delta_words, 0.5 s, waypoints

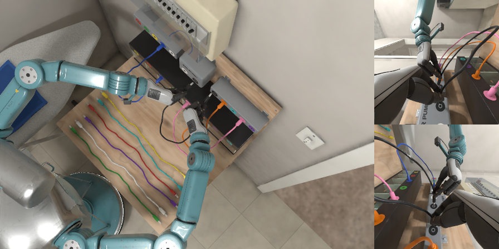R 54 1221 364, 44 58 69, -63 -35 69, 0, tips 13 43 125, 17 54 126, 6 45 63. L -18 1217 415, 68 61 40, -69 35 64, 0, tips 14 -40 125, 16 -56 127, 6 -44 68. Base. Camera 1486, 0 97 24, 100 0 0

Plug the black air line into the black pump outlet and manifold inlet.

R right 13 down 8 away 6 tipaway 0t503512496i502486495m500500500 L right 10 down 1 away 9 tipaway 0t502490497i502513497m500500501 B501500500
